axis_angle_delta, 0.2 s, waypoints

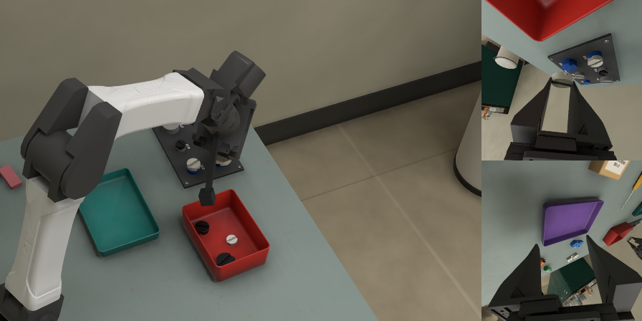R 231 -64 91, 26 53 -81, -35 83 44, 75. L 474 501 77, 39 44 -81, -73 69 2, 31. Camera 38 -350 1120, 33 59 -74, 90 -42 6

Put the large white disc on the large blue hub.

right position: 0.0 0.0 0.0
left position: 1.0 2.1 -0.8; rotation: -0.33 0.21 0.92 6.3; gripper: 2.7
